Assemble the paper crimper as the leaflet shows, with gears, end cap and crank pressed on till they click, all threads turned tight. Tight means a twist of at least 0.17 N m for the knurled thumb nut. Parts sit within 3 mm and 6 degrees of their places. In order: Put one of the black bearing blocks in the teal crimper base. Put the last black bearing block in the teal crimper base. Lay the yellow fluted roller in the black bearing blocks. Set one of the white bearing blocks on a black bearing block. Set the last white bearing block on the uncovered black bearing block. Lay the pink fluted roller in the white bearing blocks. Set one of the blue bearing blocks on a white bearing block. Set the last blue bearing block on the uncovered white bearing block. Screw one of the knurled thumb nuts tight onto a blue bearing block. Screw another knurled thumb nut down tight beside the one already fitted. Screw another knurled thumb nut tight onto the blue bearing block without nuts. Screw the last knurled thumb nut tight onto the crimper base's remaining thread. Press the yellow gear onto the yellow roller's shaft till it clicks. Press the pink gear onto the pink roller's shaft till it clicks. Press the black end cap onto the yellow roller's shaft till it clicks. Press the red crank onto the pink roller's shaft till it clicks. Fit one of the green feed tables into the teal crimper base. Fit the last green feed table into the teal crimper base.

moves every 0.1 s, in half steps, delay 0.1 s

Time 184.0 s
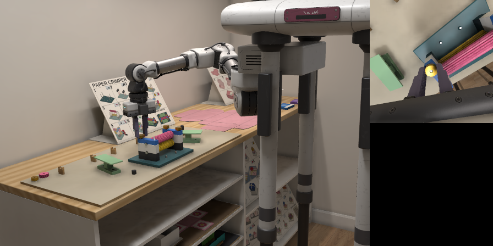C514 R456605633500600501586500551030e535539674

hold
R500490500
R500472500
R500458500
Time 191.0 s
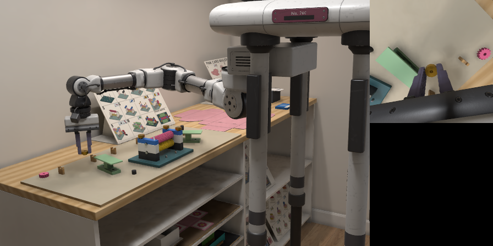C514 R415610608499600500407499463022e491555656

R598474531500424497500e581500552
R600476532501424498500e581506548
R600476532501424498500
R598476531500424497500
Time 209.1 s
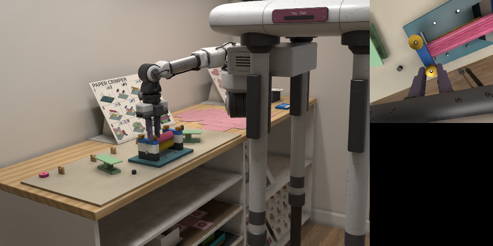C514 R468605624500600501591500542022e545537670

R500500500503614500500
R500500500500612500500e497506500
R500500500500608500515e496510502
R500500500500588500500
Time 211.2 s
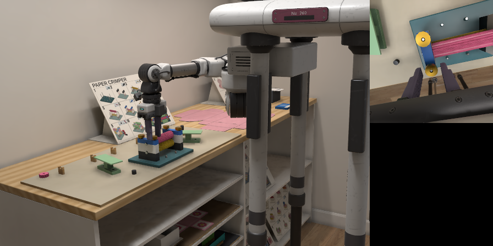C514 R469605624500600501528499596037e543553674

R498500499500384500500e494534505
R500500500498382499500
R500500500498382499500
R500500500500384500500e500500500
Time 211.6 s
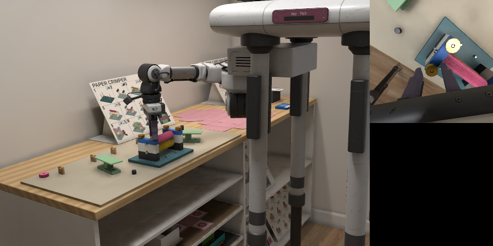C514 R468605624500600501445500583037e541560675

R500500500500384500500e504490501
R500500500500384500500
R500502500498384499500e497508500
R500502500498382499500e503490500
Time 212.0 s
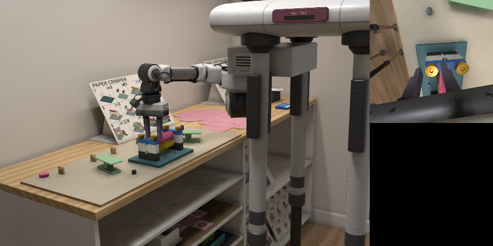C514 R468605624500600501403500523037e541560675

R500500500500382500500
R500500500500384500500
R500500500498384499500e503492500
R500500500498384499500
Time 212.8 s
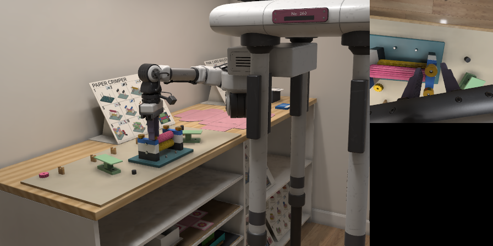C514 R468605624500600501494501400037e541561675

R500500500500430500500
hold
hold
hold
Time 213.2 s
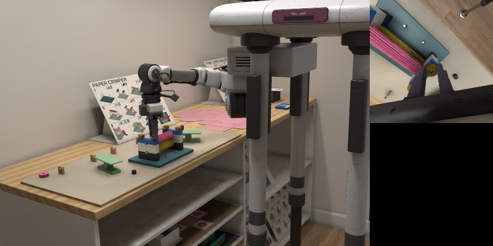C514 R468605624500600501535501406022e540563675

hold
hold
R500500500500546500500
R500500500500592500500
R500500500500612500500
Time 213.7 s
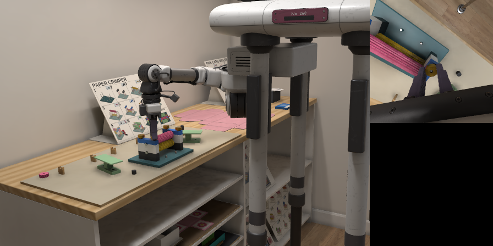C514 R468605624500600501502501400022e541561675

R500500500500612500500
R500500500500612500500
R500500500502614501500
R500500500502614501500
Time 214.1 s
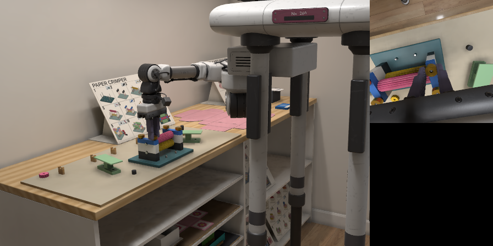C514 R468605624500600501420500440022e542554674

R500500500500612500500
R500500500500612500500
R500500500500612500500
R500500500500612500500
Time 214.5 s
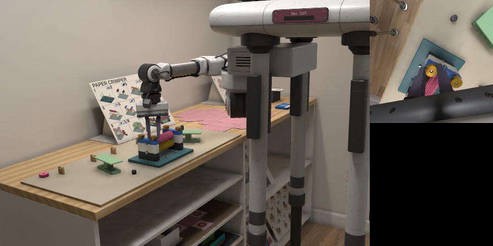C514 R468605624500600501400500508022e544547673

R500502500500614500500
R500502500501614498500
R500502500501612498500
R500502500502612501500e501486496
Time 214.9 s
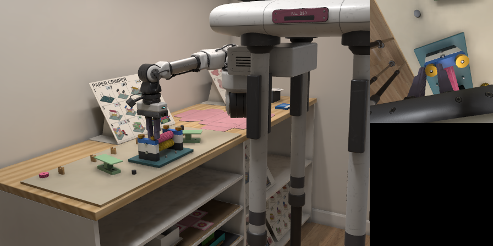C514 R468605624500600500439500579022e545539671

R500502500502612501500e501494498
R500502500500612500500e500500500
R500502500500614500500e499506502
R500502500500614500500
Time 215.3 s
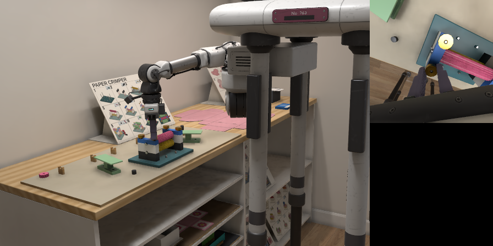C514 R468605624500600500529500596022e545539671

R501502498500612500500e498500499
R501502498501612498500e497502500
R500502500501612498500e496506502
R500502500503612500500e496504502
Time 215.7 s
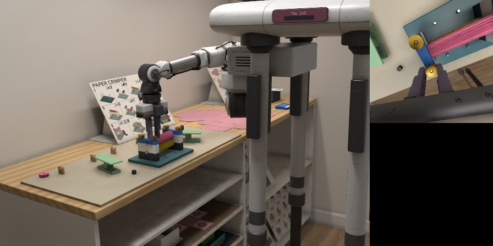C514 R468605624500600500585500552022e545538670

R500502500503612500500e497498500
R501502498500614500500e499504502
R501502498500610500515e498498499
R500502500500588500500
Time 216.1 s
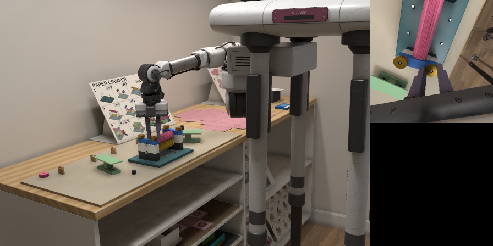C514 R468605624500600501596500472022e545538670

R500502500500562500500
R500502500500534500500
R500500500
hold
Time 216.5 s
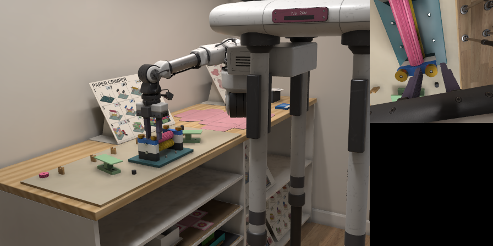C514 R468606624500600501584500445037e545535669

hold
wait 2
R500500500500452500500
R500500500500404500500
R498500499500384500500e494546515
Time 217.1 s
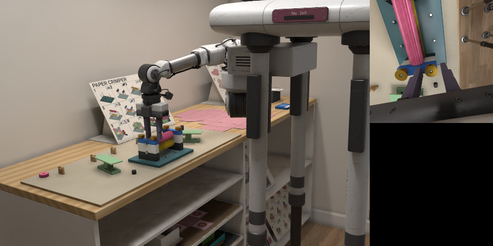C514 R468606624500600501597500477037e545538671

R500500500500384500500
R500500500500384500500
R500500500500384500500
R500500500500382500500
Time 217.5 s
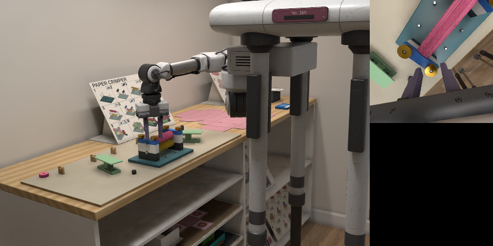C514 R468605624500600501581500559037e544547673

R500500500500382500500e491540506
R500500500501384498500
R500500500501384498500
R500500500498384499500
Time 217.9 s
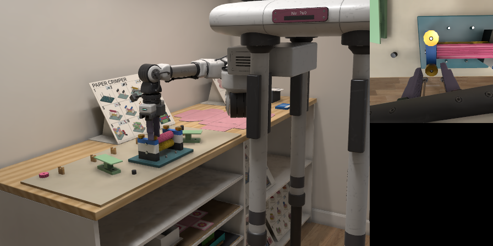C514 R468605624500600501518499598037e542554674

R500500500498384499500
R500500500500384500500
R498500499500382500500e499508502
R500500500498382499500e498496499
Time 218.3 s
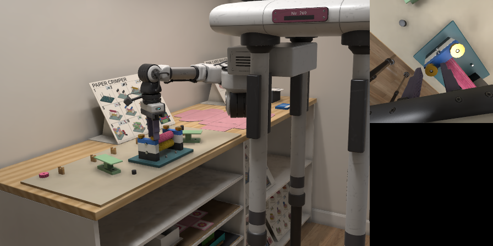C514 R468605624500600501437499577037e541559675

R500500500498384499500
R500502500500384500500e499512502
R500502500500384500500e503490500
R500500500500384500500
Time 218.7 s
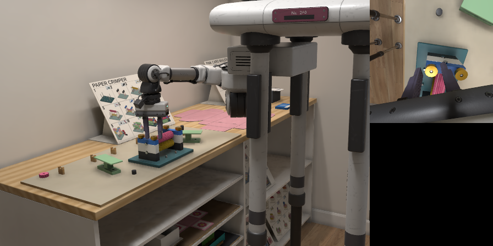C514 R468606624500600501400500501037e541559675

R500498500500384500500
R500500500498382499500e498496499
R500500500498382499500e504480498
R502500501500384500500
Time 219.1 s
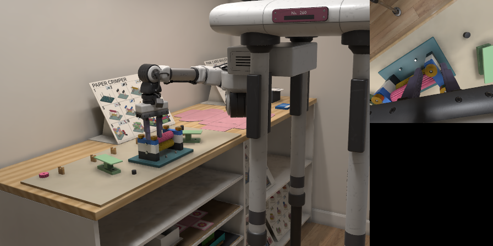C514 R468605624500600501434501425037e541558675

R500500500500384500463
R500500500500382500500
R500500500500390500500
R500500500500432500500
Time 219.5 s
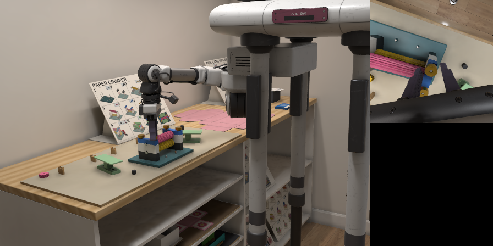C514 R468605624500600501515501401037e541563675

R500500500501476498500
hold
R500500500500500500500
hold
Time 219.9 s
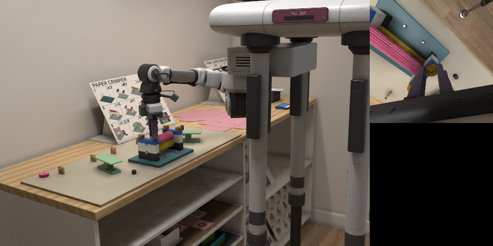C514 R468605624500600501534501406022e540564675

hold
R500500500500540500500
R500500500500582500500
R500500500500598500500
R500500500500598500500
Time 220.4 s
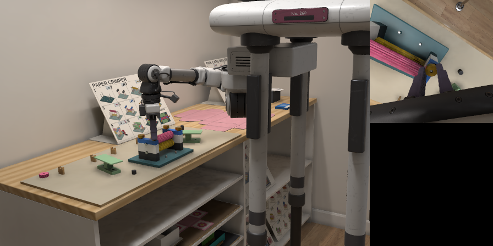C514 R468605624500600501487501401022e541561675

R500500500502598501500
R500500500502600501500
R500500500500600500500
R500500500500598500500
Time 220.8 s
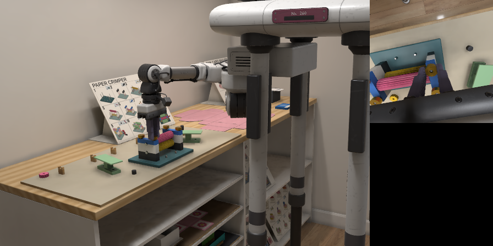C514 R468605624500600501424500435022e542555674

R500500500500598500500
R500500500500598500500
R500500500502600501500
R500500500502600501500
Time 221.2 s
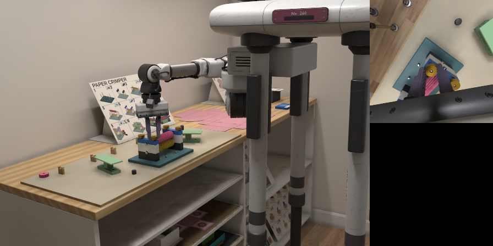C514 R468605624500600500400500493022e543549673

R500500500500598500500
R500500500500598500500e502476494
R500500500500598500500
R500500500500596500500
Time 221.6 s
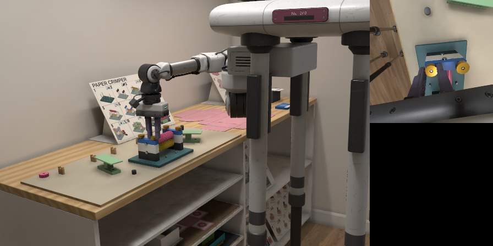C514 R468606624500600501421500562022e544543672

R500500500500578500500
R500500500500558500500
R500500500501546498500
R500500500501544498500
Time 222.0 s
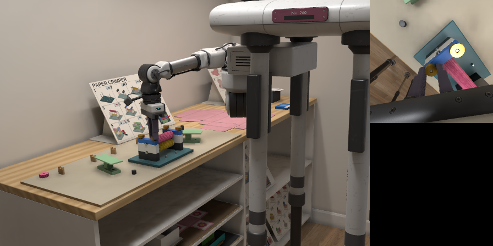C514 R468606624500600500467500595022e545538670

R500500500502546501500e500496497
R500500500502546501500e498520506
R500500500500546500500
R500500500500544500500
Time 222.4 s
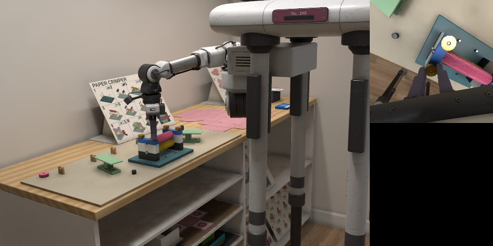C514 R468606624500600501501499600022e545539671

R500500500500534500500
R500500500500522500500
R500500500500518500500
R500500500500494500500
